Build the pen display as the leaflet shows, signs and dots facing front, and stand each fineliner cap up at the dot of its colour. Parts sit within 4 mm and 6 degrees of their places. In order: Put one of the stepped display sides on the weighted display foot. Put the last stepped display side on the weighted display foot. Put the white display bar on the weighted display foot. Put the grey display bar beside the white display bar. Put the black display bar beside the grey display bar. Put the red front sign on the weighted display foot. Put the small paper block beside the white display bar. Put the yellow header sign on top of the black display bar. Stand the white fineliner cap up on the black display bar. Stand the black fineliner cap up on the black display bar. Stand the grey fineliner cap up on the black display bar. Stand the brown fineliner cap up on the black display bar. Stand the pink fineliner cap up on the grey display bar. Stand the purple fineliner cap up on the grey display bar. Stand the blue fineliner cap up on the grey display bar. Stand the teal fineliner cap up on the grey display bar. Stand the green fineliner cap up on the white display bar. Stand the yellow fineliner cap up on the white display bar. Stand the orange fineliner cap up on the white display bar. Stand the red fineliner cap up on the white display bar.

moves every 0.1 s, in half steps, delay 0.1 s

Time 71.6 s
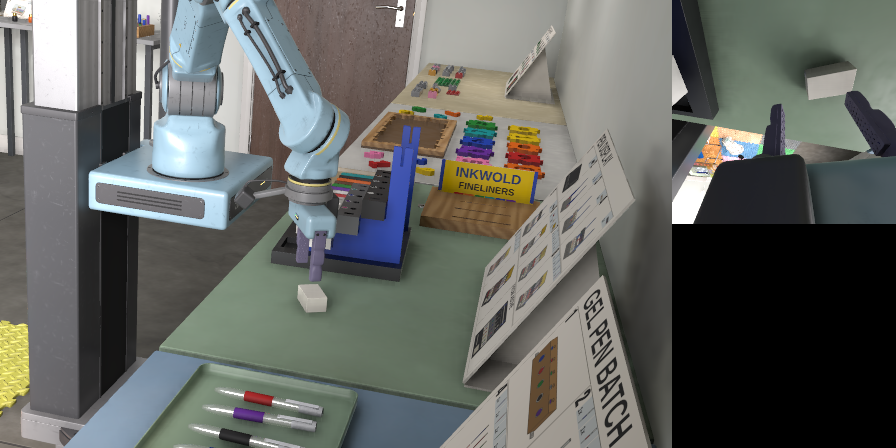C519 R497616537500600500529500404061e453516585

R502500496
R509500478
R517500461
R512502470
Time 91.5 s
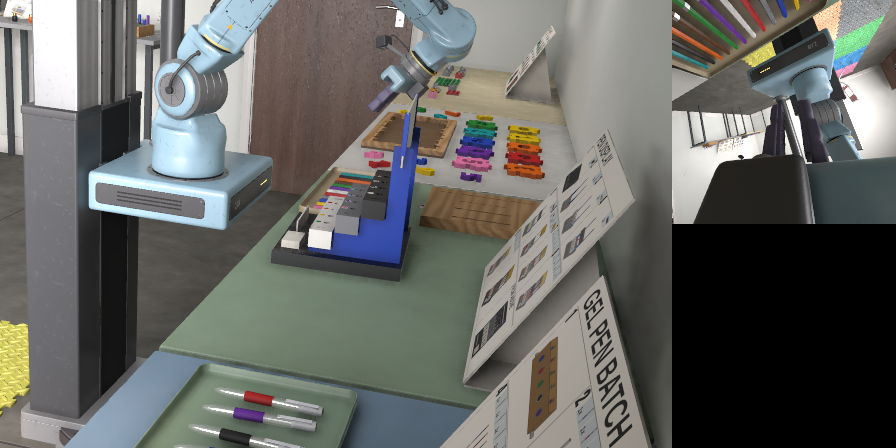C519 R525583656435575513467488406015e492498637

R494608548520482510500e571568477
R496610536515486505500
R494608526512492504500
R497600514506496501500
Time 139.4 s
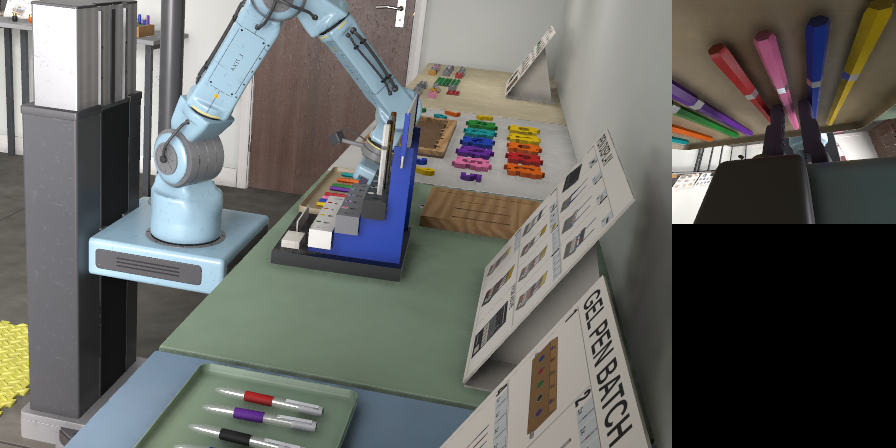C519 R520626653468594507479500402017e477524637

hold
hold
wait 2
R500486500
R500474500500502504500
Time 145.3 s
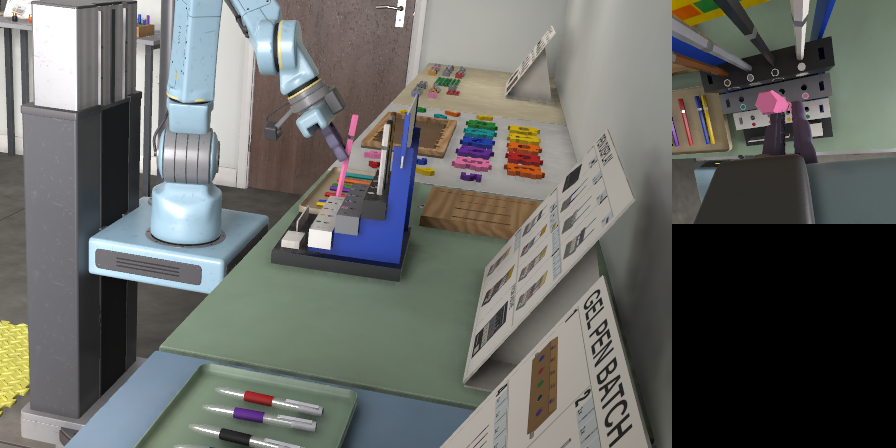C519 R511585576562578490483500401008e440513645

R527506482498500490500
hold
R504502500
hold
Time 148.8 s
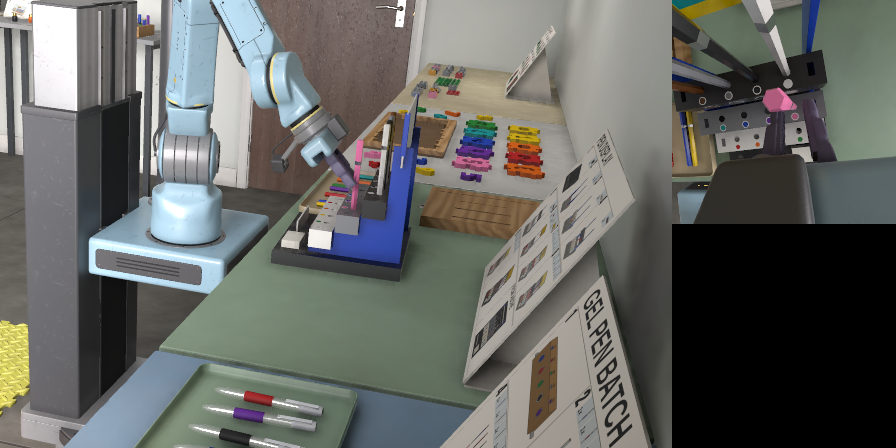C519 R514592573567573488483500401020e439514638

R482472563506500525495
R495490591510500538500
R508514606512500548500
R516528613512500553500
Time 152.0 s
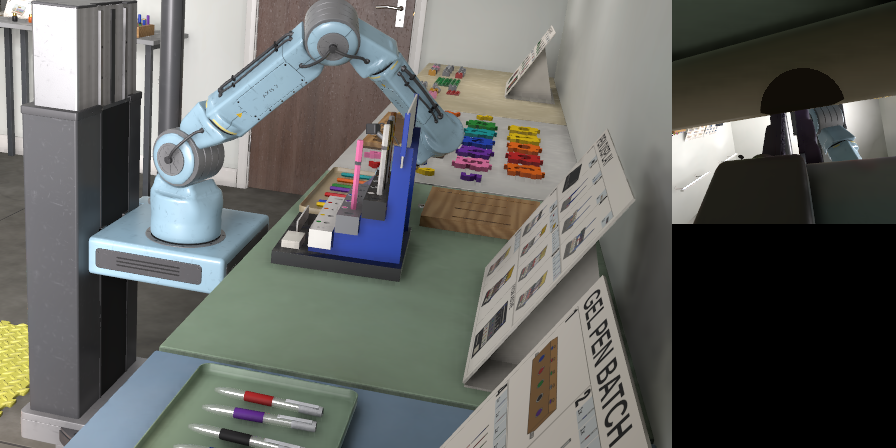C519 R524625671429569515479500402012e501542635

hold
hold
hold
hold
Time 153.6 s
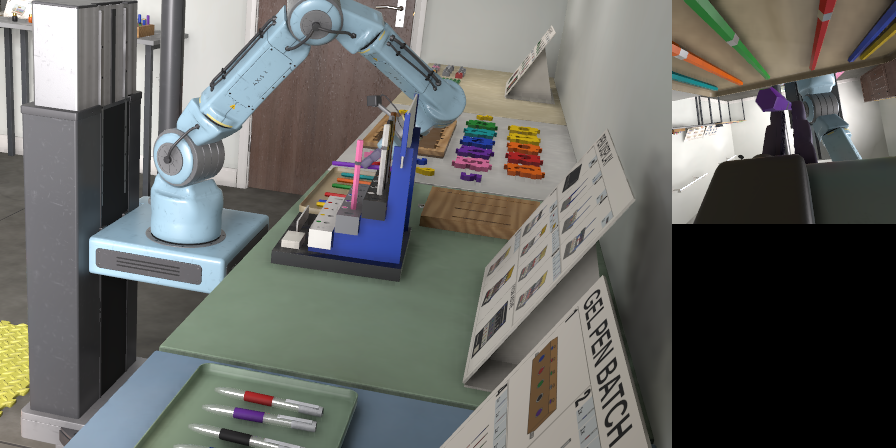C519 R524605666435575514479500402008e487530637

R485424421494500462500
R483440407493500456500
R484450401491498451500
R483460394488498447500
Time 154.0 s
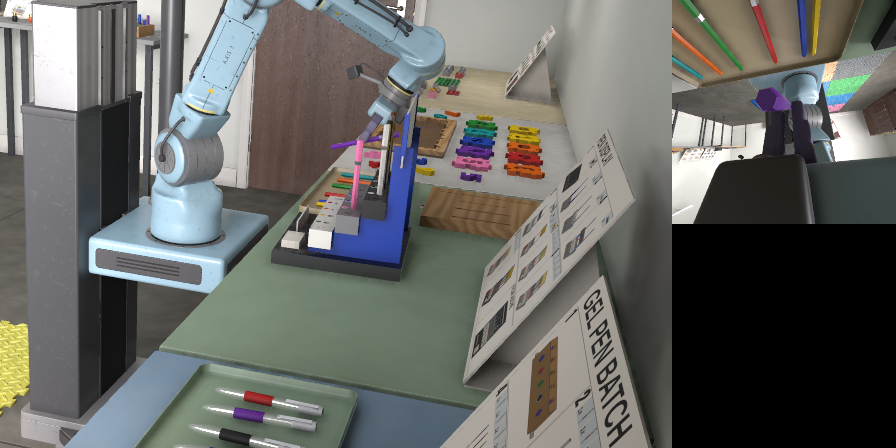C519 R521592650459591510480502402008e469520640

R485468390489500446500
R486474388488500443500
R485478386488500443500
R488484385488500443500
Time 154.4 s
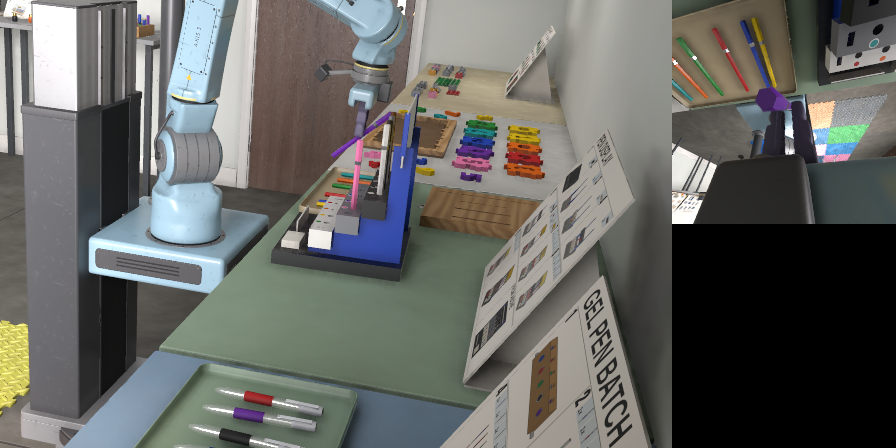C519 R518585626499600503482502402008e448512652

R489488383486500442500
R490494390487500445500
R491498395488500447500
R495502402489500450500
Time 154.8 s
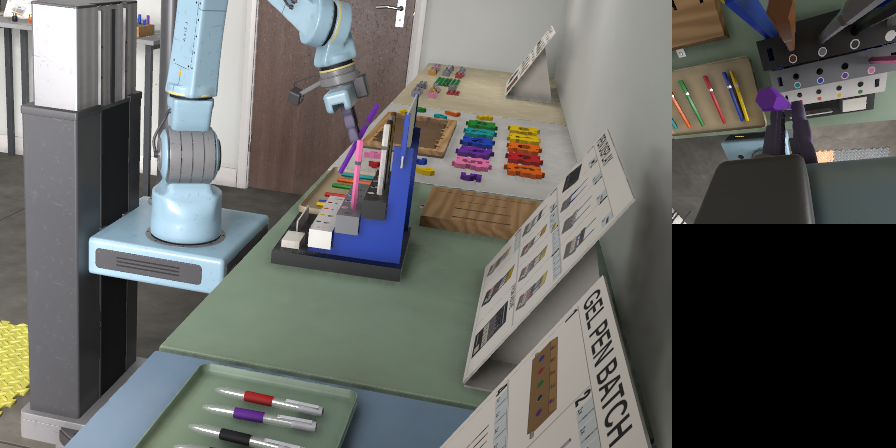C519 R516583601540592494483501401008e441511658

R499508408492500454500
R503512426494500463500
R509516451495500478500
R509514478496502489500
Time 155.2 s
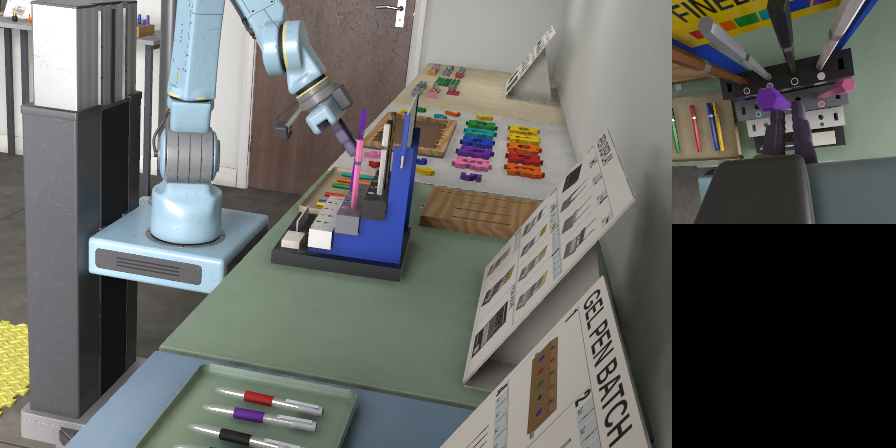C519 R516584582566574489484500401008e440512648

R508510493
R504502500501500498500
R502500501
hold
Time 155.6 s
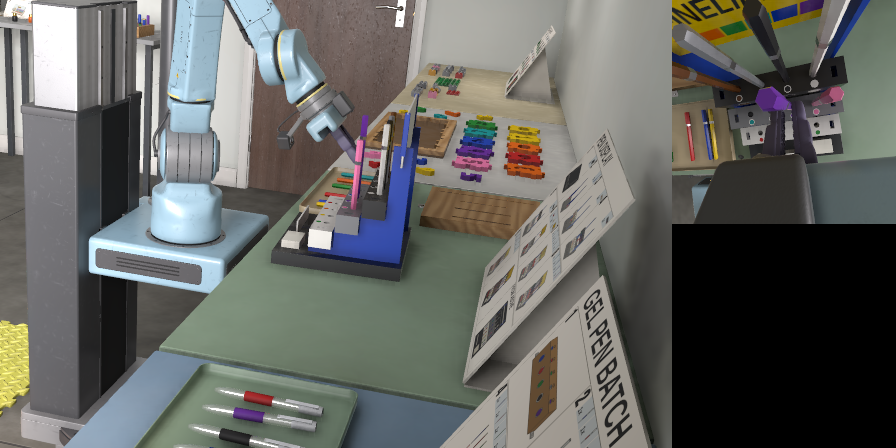C519 R517585581567573488483500401008e441512647

R502502501
R502506501
R502510501
R502510501
R502512501
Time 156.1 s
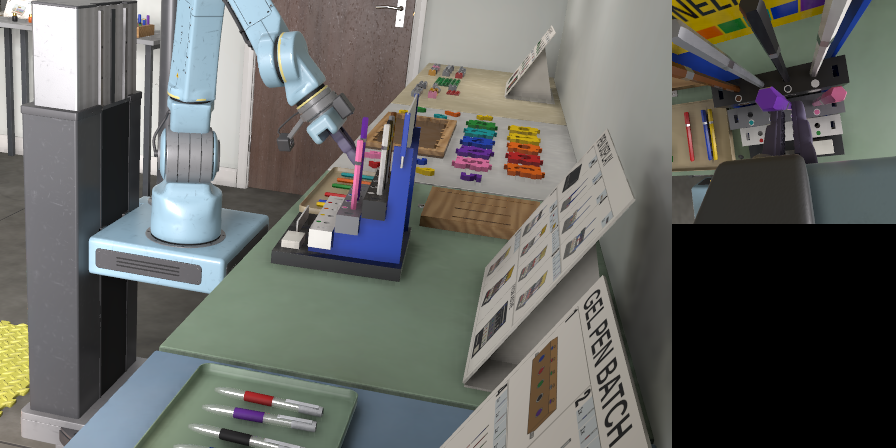C519 R517587581567573488483500401008e441512646

R499512502
R500510500
R500510500
R500512500
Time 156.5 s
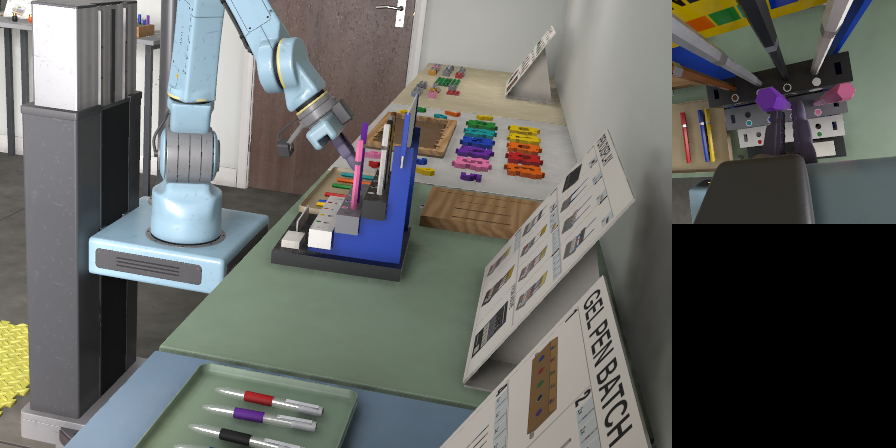C519 R517589581567573488483500401008e441513645

R500510500
R500510500
R500510500
R500510500
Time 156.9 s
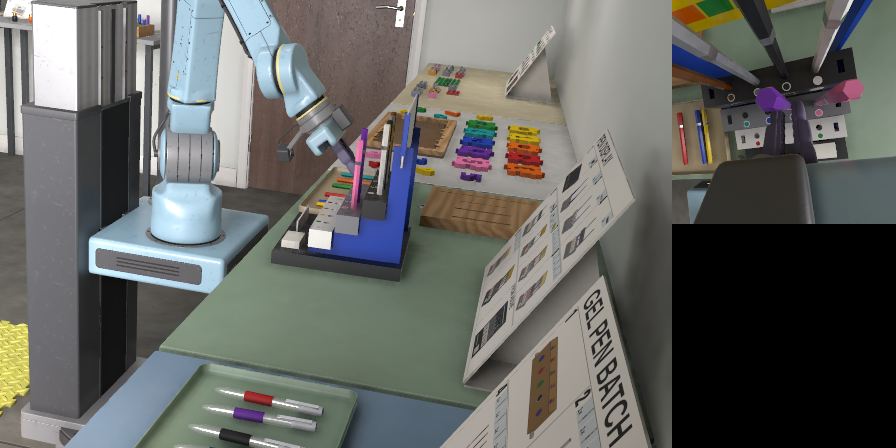C519 R517591581567573488483500401008e441513644

R499510502
R499510502
R500506500
R500504500500500500511
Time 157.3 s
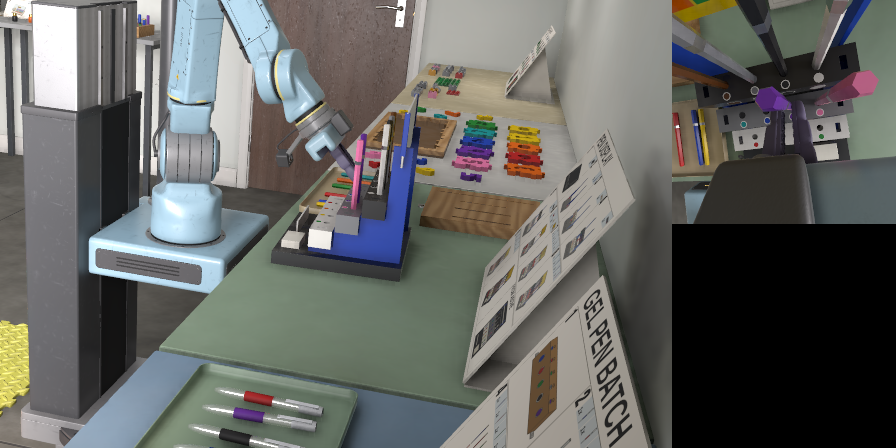C519 R517594581567573488483500401008e442513642

hold
hold
hold
R502498501
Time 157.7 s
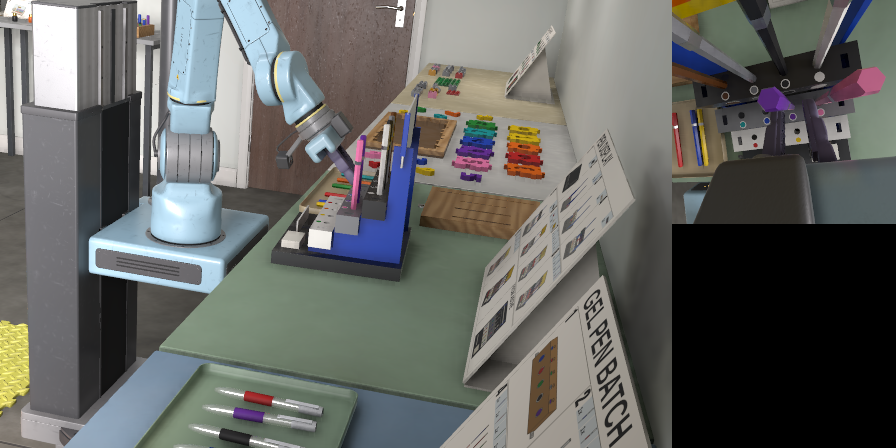C519 R517594581567573488483499401020e442513642

R503498504
R502498505
hold
hold
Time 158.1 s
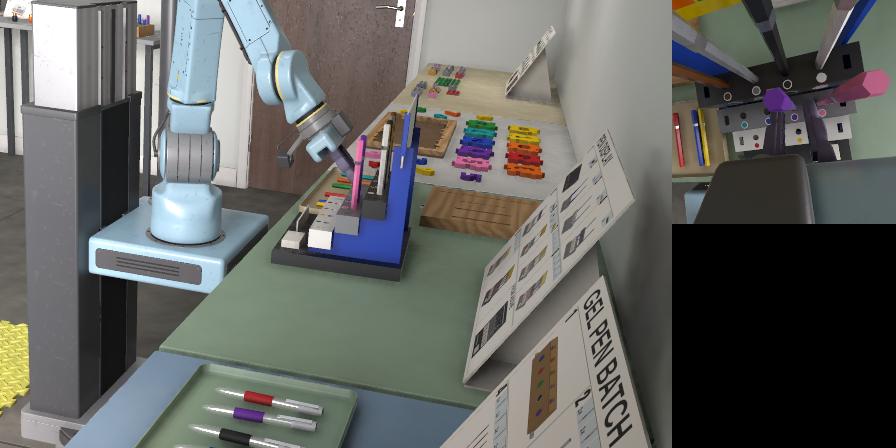C519 R517594582567573488483499401020e442513643

hold
R488490501
R477478506501500503500
R474468525502500514500
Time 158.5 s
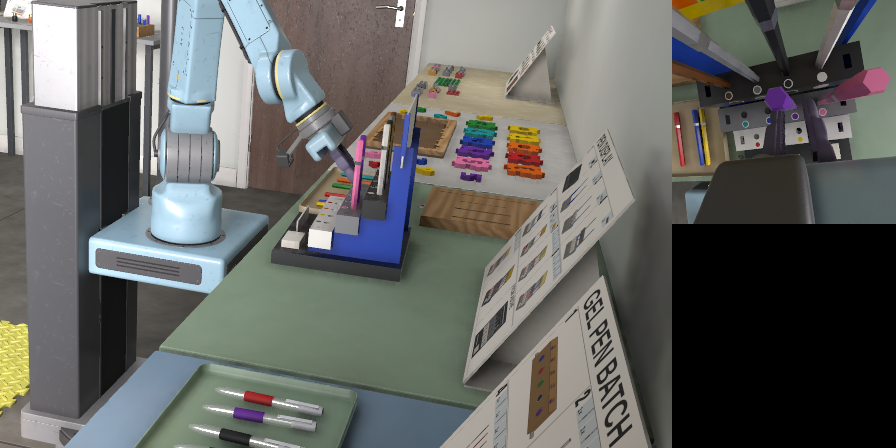C519 R515592582567573488483500401020e441512646

R478466545504500529495
R491484558506502538500
R503506562506504543500
R510516561505504545500
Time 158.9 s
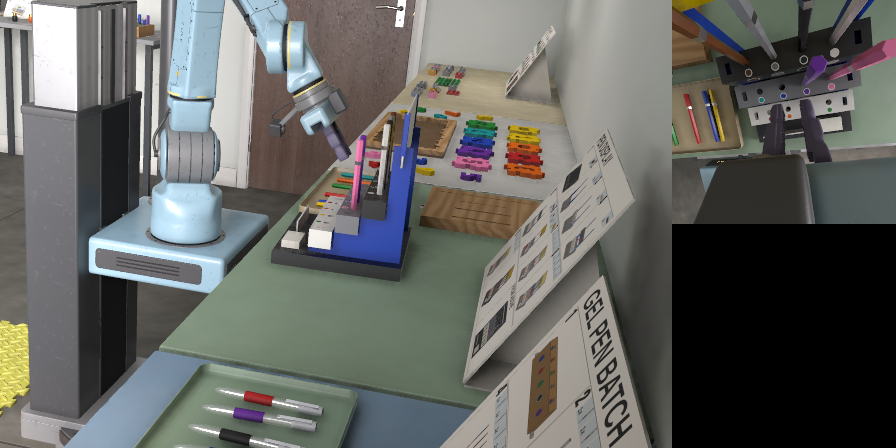C519 R512588592549586490482499402015e440511656

R510520565506504547500
R511524568506504552500
R514528576506504556500
R517532584506504561500e551516442
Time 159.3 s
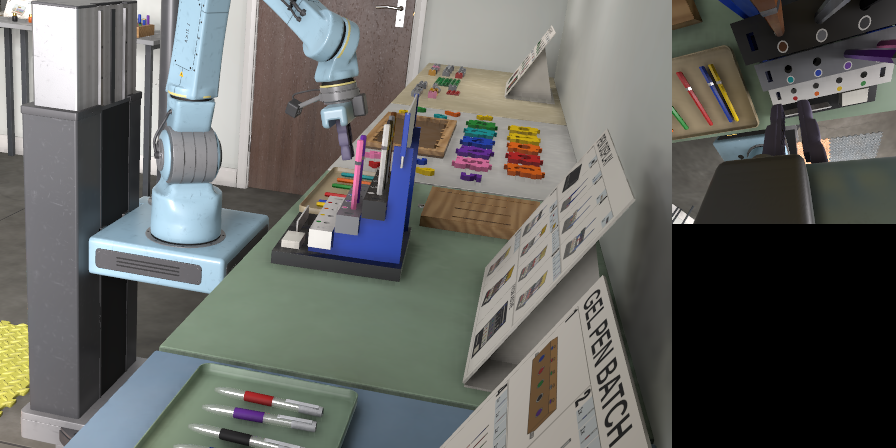C519 R514592607514599492480495402015e445512652

R517538588507506563500
R518542589506506565500
R519546592508506566500
R519554592508506566500
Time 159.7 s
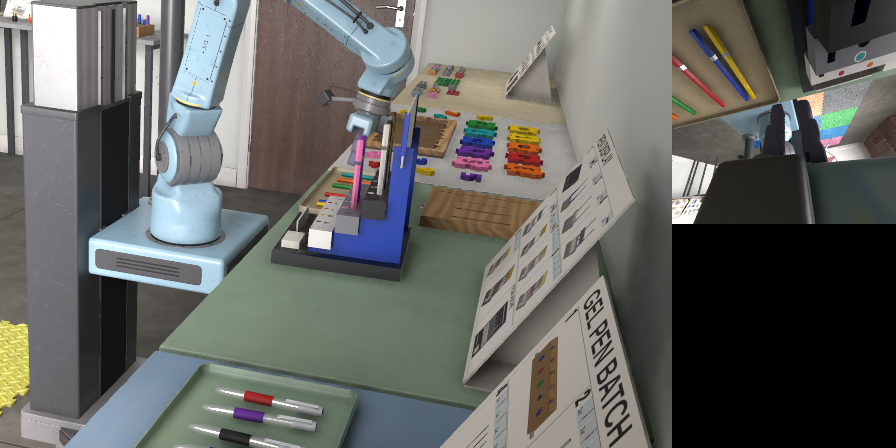C519 R517599623474596495479490403015e458516641

R519562588507504563500
R517568578507504555500
R513562555506504538500
R506548528504502520500
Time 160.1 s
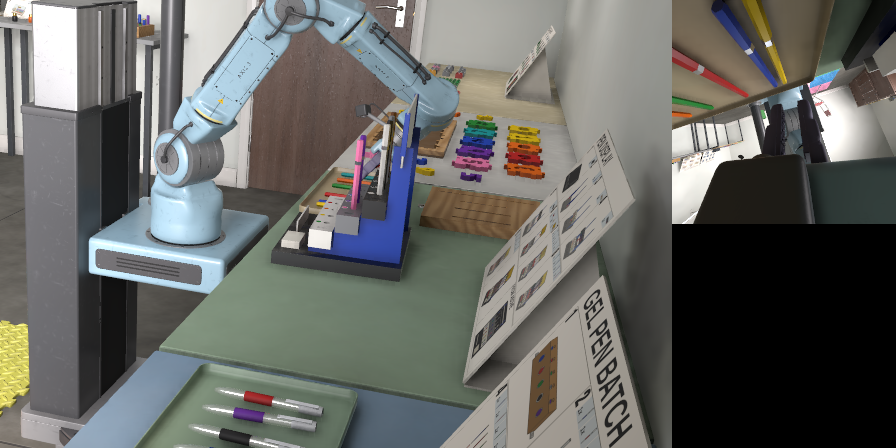C519 R521614644431572502481484403015e491534632

R502528510501500507500
R499512502
hold
hold
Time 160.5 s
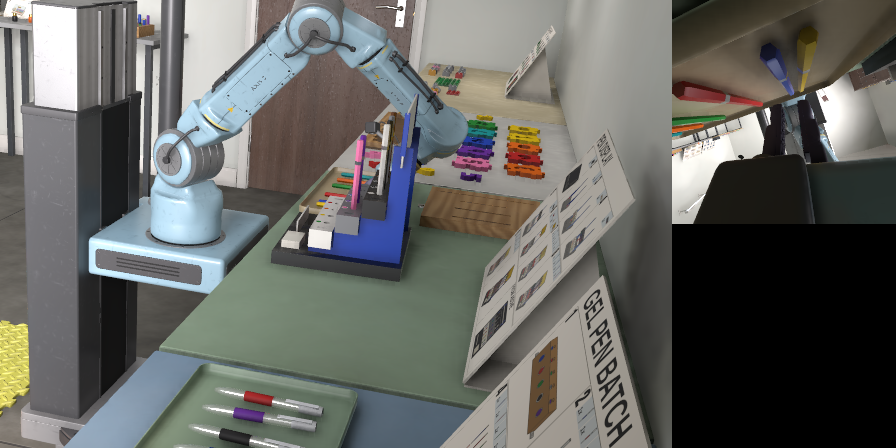C519 R521619646427568502481483403015e494537632

hold
R500510500
R502522501
R502522501
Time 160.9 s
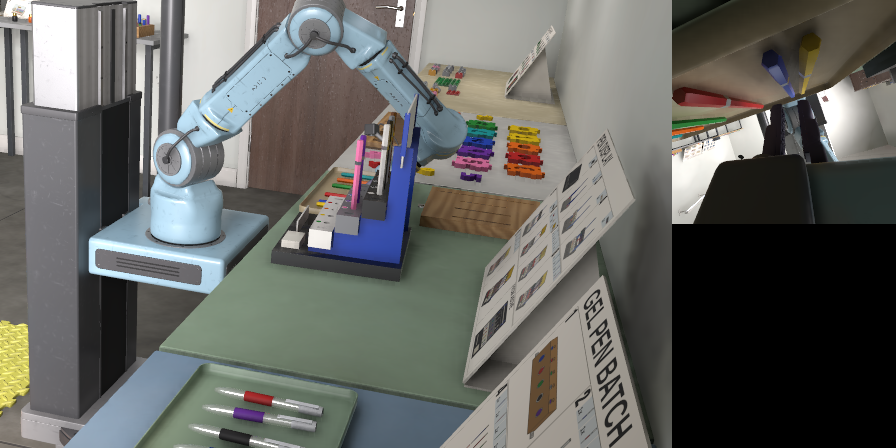C519 R521621646427568502481483403015e494537631

R500516500
R500510500e505508489
R500506500e503506490
R501502503
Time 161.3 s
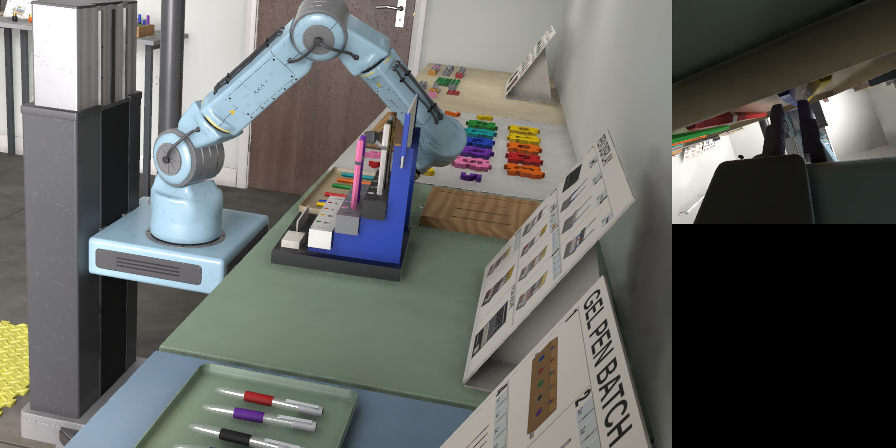C519 R522624646427568502481483403015e496540630

R502500505
R501500507
R502500510
R502500510
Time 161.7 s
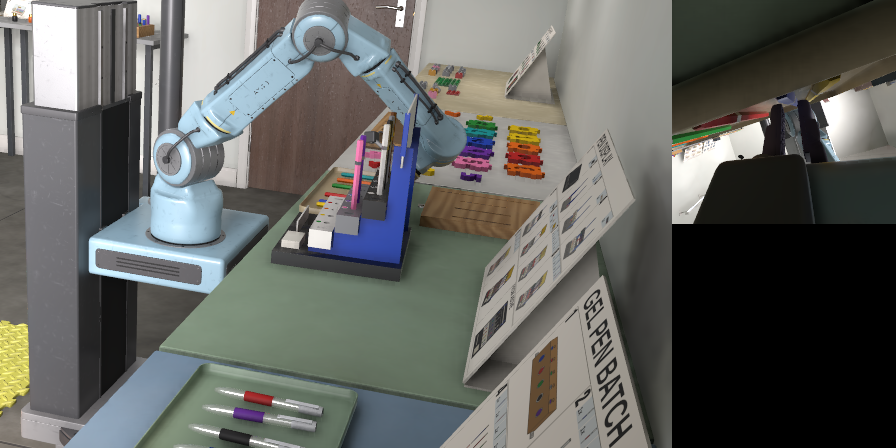C519 R522624647427568502481483403015e497540630

R501498507
R501494503
R500488500
R498484499504500500500
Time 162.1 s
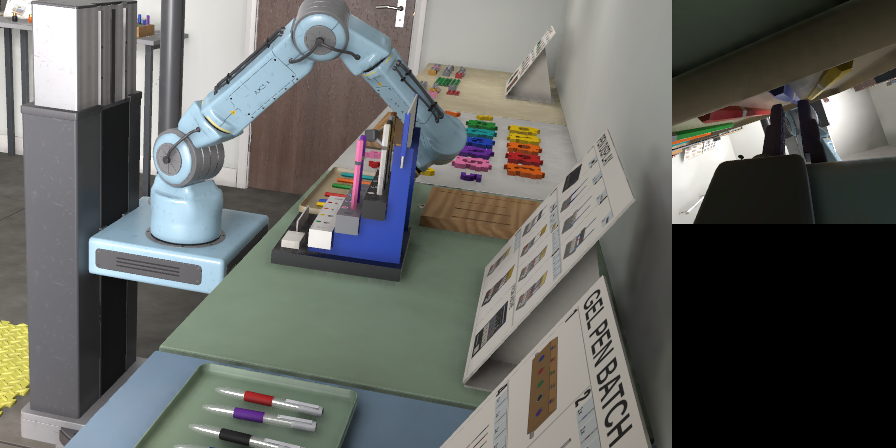C519 R522623648427568502481483403015e496539631

R494482499512500499500
R487482498521500497500
R484484497527500495500
R490490497518500495500
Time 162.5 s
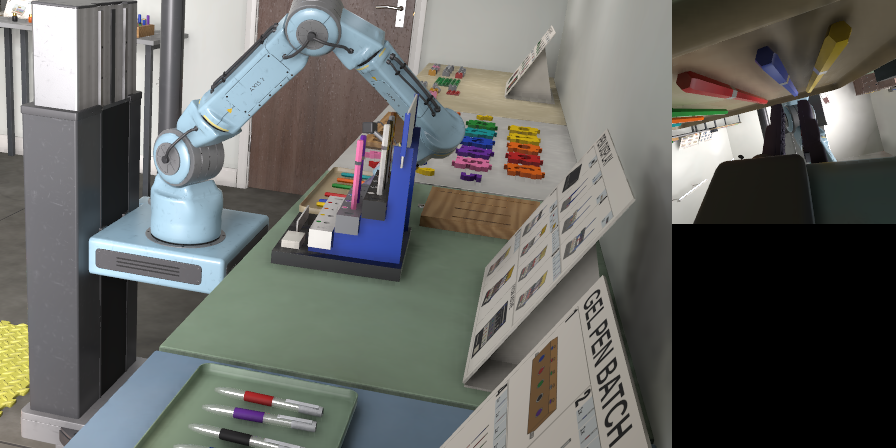C519 R520619648428569510481495402015e493537629

hold
hold
R500500500
R500502500
R498512499500494500500
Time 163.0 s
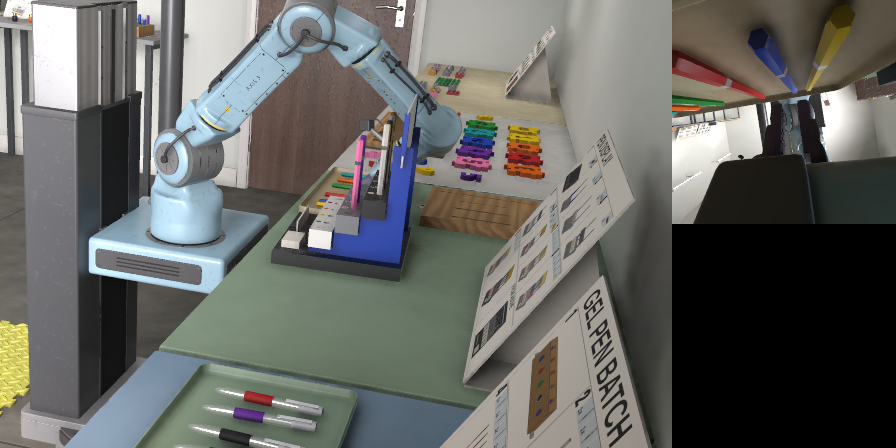C519 R519619648429569514481500402015e491536627

R497524496502488501500
R496528498
R498528499500498500497
R499518497
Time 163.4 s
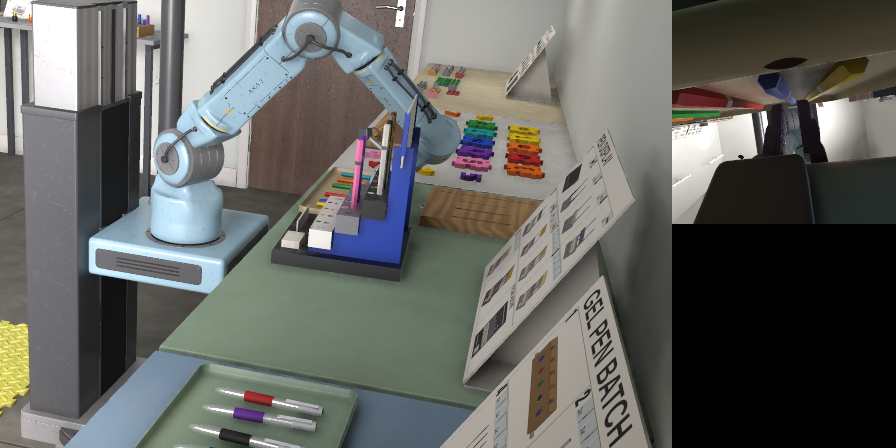C519 R519624647428569510487501401014e494539627

R500506496
hold
hold
R500500500500500500489
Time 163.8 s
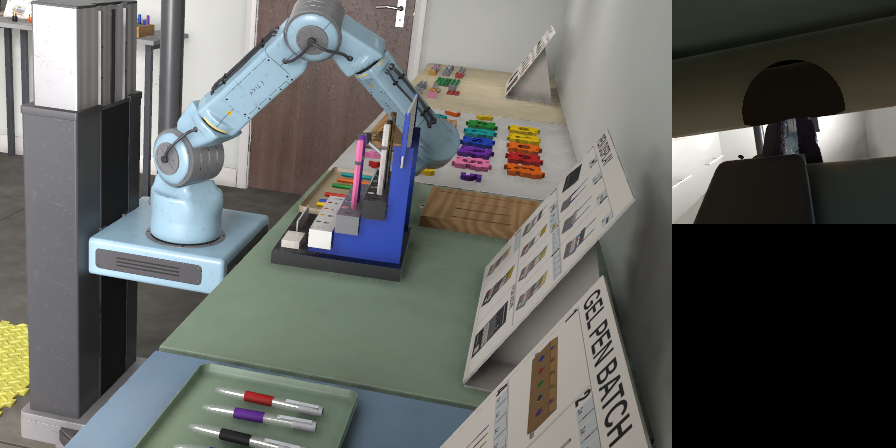C519 R519625647428569510487501401012e494539626

hold
hold
hold
R500498500
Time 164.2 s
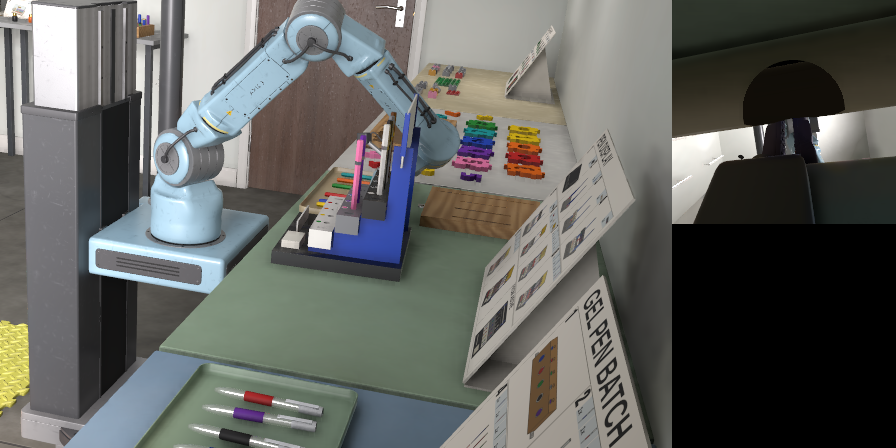C519 R519625647428569510487501401009e494539626

R500488500
R500476500
R500472500
R500474500
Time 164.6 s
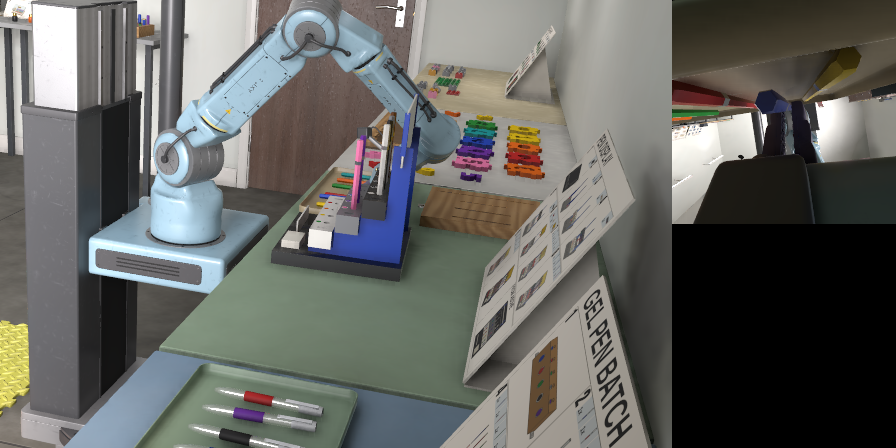C519 R519621647428569510487501401008e492537628

R500484500
hold
hold
R501478498499500497500
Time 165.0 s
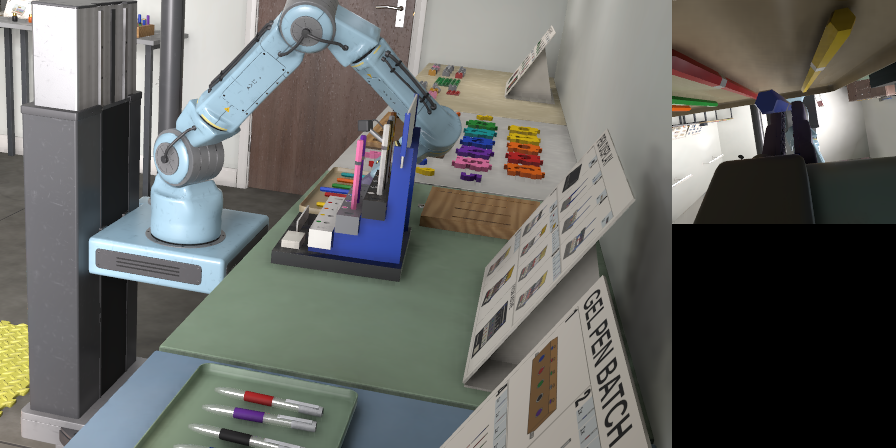C519 R519619647428569510487501401008e491536628

R500450491499500493500
R496422471495500478500e429446518
R493408450493500461500e395430528
R489412432491500446500
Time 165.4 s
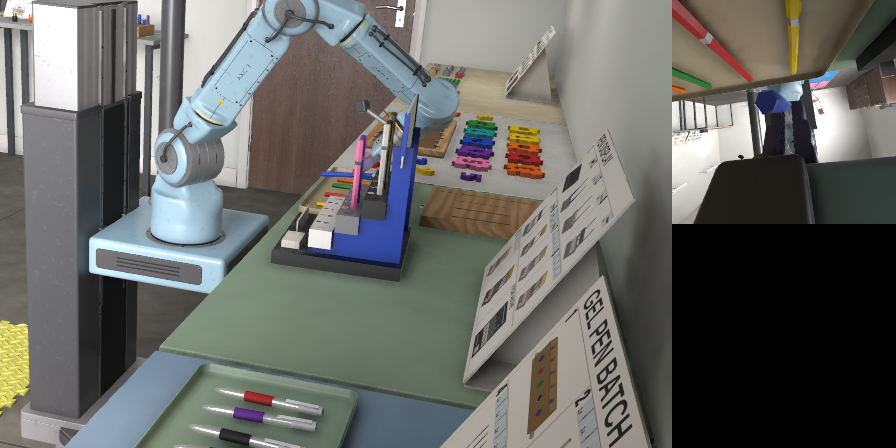C519 R518603641441580508487500401008e476525632

R488430420489500437500
R489444414487502431500
R492456416487502431500
R495466415489502432500
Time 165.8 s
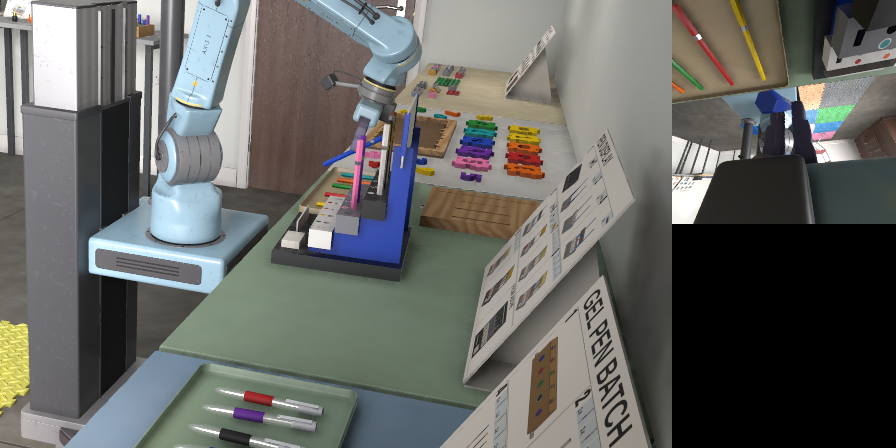C519 R516590623487599501486499401008e450513647

R495472415489502432500
R498478423491502437500
R499482430492502445500
R501488436492502449500
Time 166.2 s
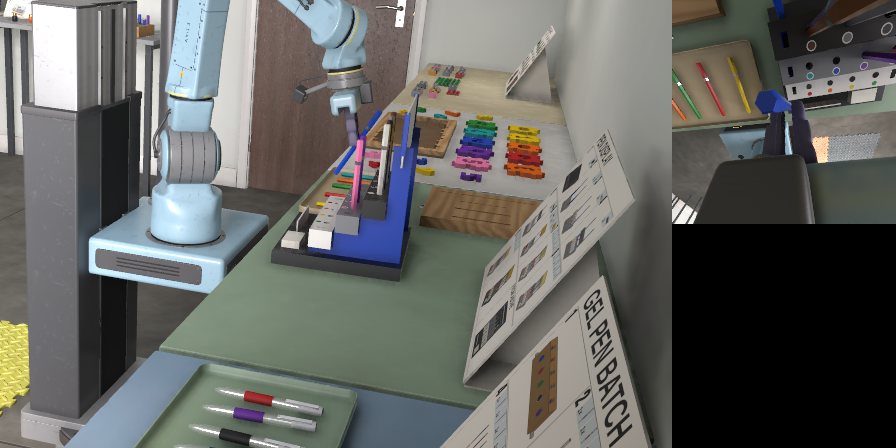C519 R516585606533594494485499401008e441511659

R502494441492500454500
R505498445493500456500
R509502451494502462500
R512510461496502471500
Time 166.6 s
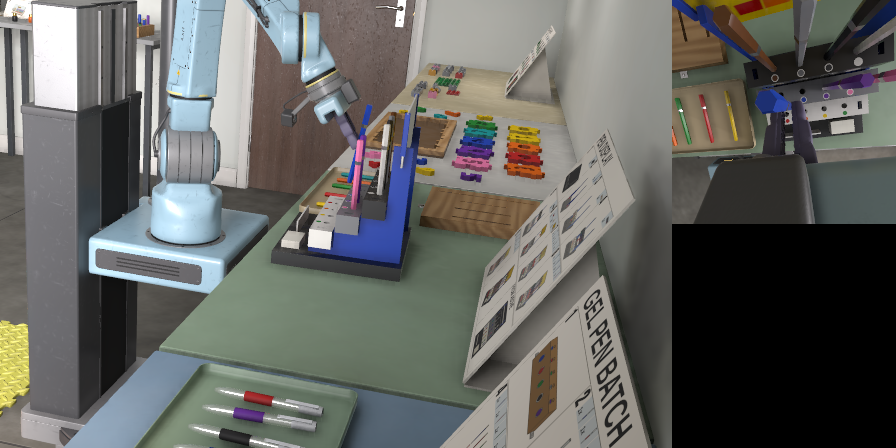C519 R517584594561578489484498401008e439511658

R512514475498500481500
R508508488500500491500
hold
hold
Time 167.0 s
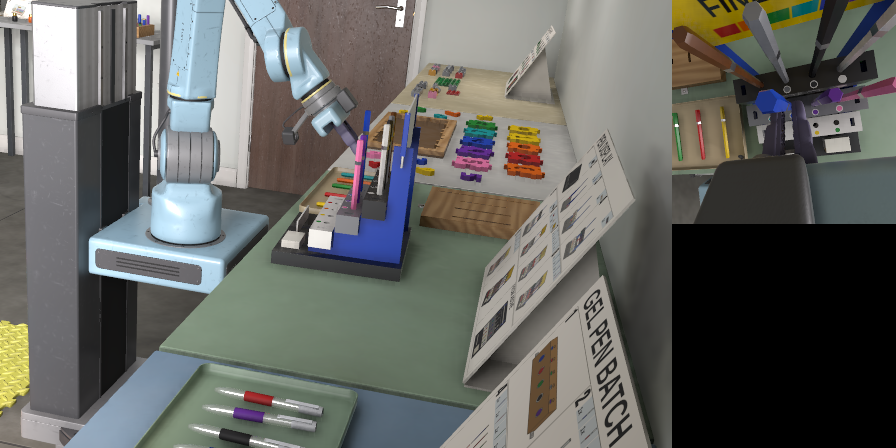C519 R518585590567573488483499401008e440511654

hold
R501502503
R501508503
R501510503
R501510503
R501510503
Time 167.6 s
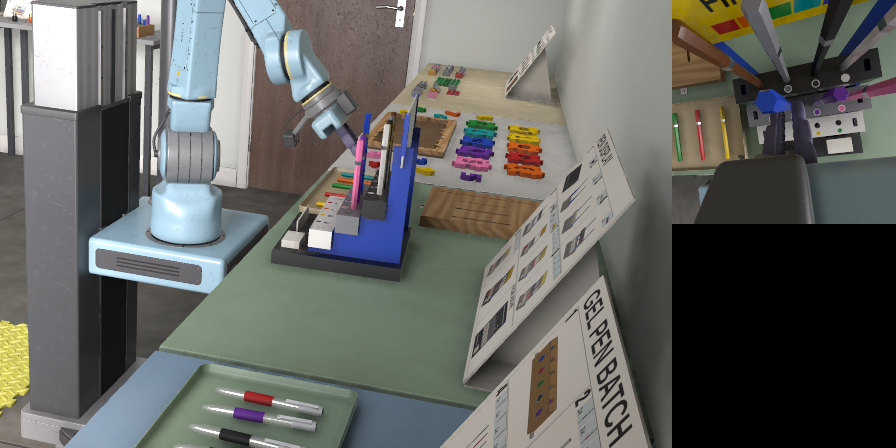C519 R519587591567573488483499401008e440511653

R500510500
R500512500
R500512500
R499510502
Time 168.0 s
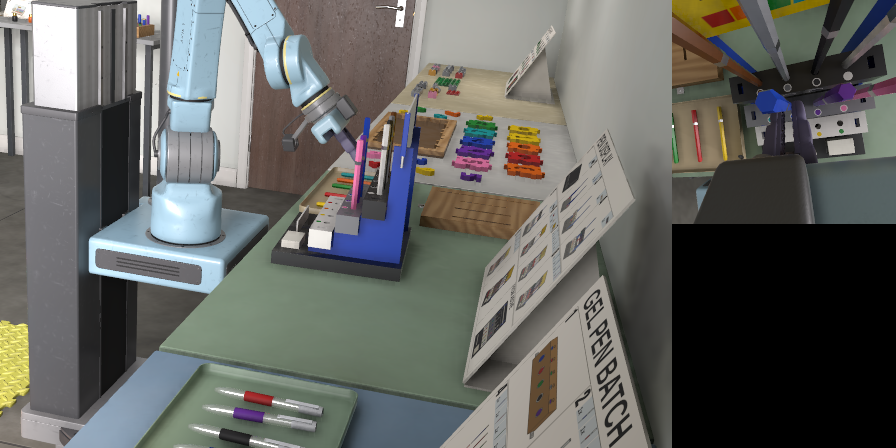C519 R519589591567573488483499401008e440511652

R499510502
R502512501
R502512501
R500510500
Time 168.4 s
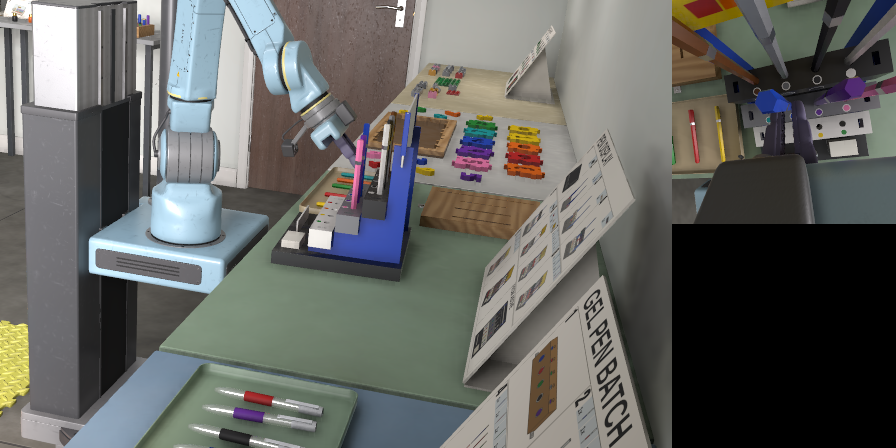C519 R519592591567573488483499401008e441512650

R499510502
R500510500
R500506500
R500504500500500500511
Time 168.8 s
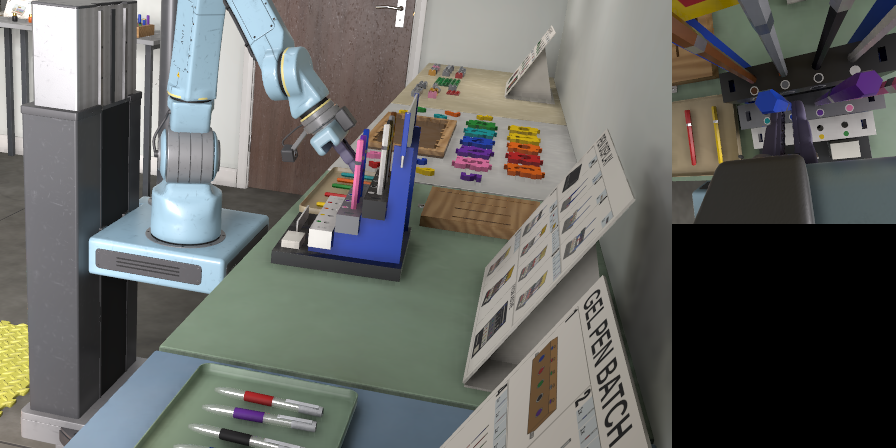C519 R519594591567573488483499401008e441512649

hold
hold
hold
hold
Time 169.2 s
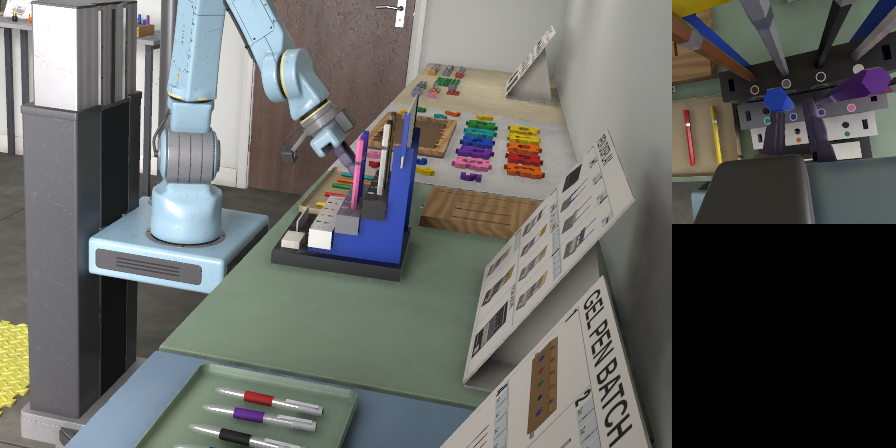C519 R519594591567573488483499401020e441512649

R501498503
R502498505
hold
hold
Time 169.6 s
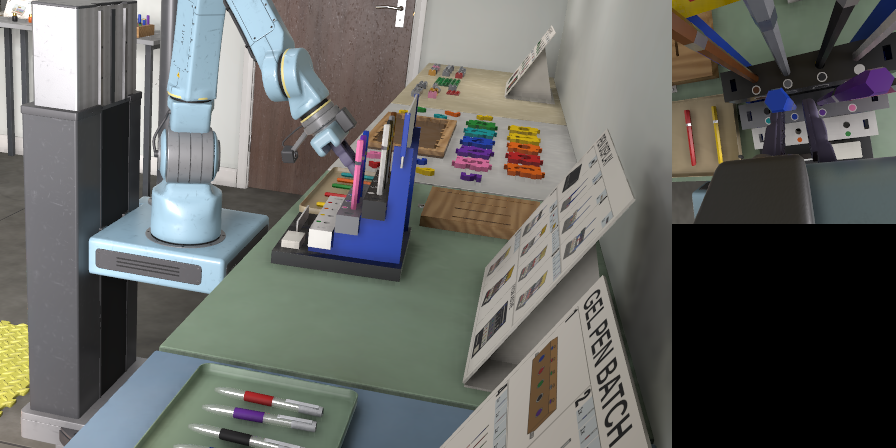C519 R519594592567573488483499401020e441512650

R497498501
R488488501
R479476505502500501500
R478468531504500511500
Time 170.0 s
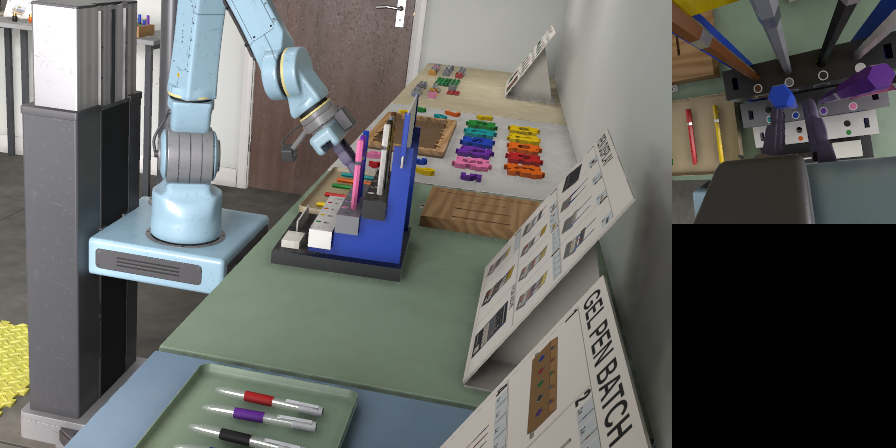C519 R517592592567573488483499401020e440511653

R482470560507500521495
R494486584509500531500
R507508595511500537500
R517520606513500542500
